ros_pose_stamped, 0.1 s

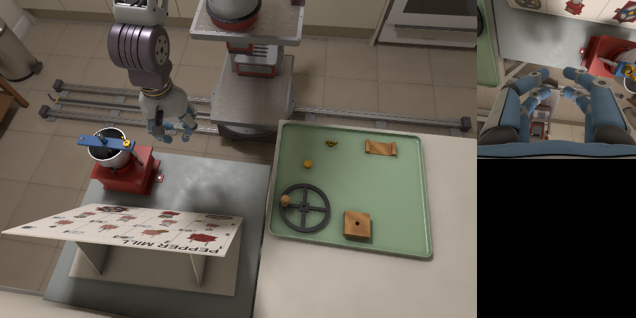R 750 -37 207, 1 0 -100, 22 -98 0, 20, tips 18 -18 147, 18 18 147, -18 18 146, -18 -18 146. Base. Camera 1119 217 832, -45 -14 -88, -17 98 -7
pose: {position: {x: 0.7498, y: -0.0371, z: 0.2069}, orientation: {x: -0.994, y: -0.110, z: -0.003, w: 0.001}}
gripper: {position: 0.0203}
thumb: {thumb_x: 0.0182, thumb_y: -0.0183, thumb_z: 0.1469}
index: {index_x: 0.0184, index_y: 0.0180, index_z: 0.1465}
middle: {middle_x: -0.0184, middle_y: 0.0182, middle_z: 0.1464}
ring: {ring_x: -0.0184, ring_y: -0.0183, ring_z: 0.1463}
base: {forward: 0.0000, left: 0.0000, turn_left: 0.000}

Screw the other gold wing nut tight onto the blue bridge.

pose: {position: {x: 0.7452, y: -0.0229, z: 0.2019}, orientation: {x: -0.981, y: -0.196, z: -0.003, w: 0.001}}
gripper: {position: 0.0205}
thumb: {thumb_x: 0.0181, thumb_y: -0.0184, thumb_z: 0.1469}
index: {index_x: 0.0184, index_y: 0.0174, index_z: 0.1467}
middle: {middle_x: -0.0184, middle_y: 0.0189, middle_z: 0.1466}
ring: {ring_x: -0.0184, ring_y: -0.0181, ring_z: 0.1464}
base: {forward: 0.0000, left: 0.0002, turn_left: 0.000}
